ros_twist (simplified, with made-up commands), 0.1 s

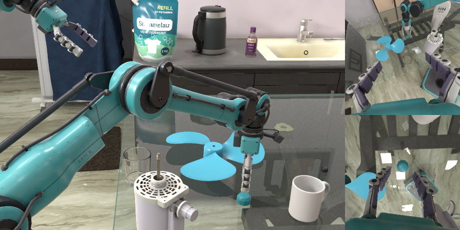R 754 -178 80, 0 0 -100, -81 -58 0, 65. L 513 255 433, 45 -63 -63, -78 -62 6, 116. Camera -105 -754 769, 62 65 -43, 73 -69 1

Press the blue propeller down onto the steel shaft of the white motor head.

right_twist: {linear: {x: 0.000, y: 0.000, z: 0.000}, angular: {x: 0.00, y: 0.00, z: 0.00}}
right_gripper: {position: 0.065}
left_twist: {linear: {x: 0.000, y: 0.000, z: 0.000}, angular: {x: 0.00, y: 0.00, z: 0.00}}
left_gripper: {position: 0.116}
